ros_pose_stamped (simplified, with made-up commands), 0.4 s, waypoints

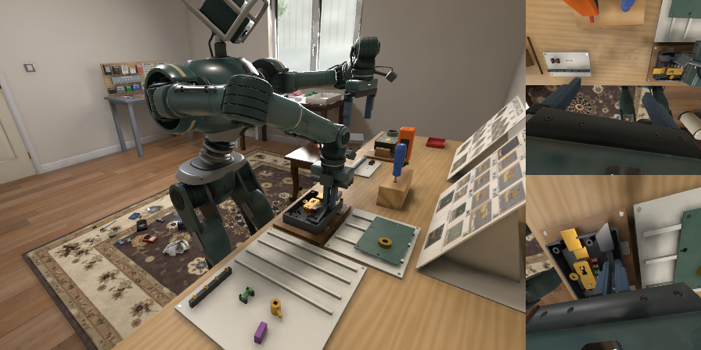R 425 5 39, 1 0 -100, 100 1 1, 7. L 401 237 246, -1 0 -100, -22 -98 0, 110. Base. Camera 699 -649 454, -57 71 -42, 79 61 -3
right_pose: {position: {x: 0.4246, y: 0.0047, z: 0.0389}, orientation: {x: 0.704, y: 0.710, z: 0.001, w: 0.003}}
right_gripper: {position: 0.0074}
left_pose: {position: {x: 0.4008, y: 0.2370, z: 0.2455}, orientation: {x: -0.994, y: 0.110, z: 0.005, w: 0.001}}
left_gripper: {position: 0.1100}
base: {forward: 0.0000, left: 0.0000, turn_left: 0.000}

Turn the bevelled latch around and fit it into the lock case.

right_pose: {position: {x: 0.4247, y: 0.0048, z: 0.0331}, orientation: {x: 0.704, y: 0.710, z: 0.001, w: 0.003}}
right_gripper: {position: 0.0000}
base: {forward: 0.0000, left: -0.0001, turn_left: 0.000}
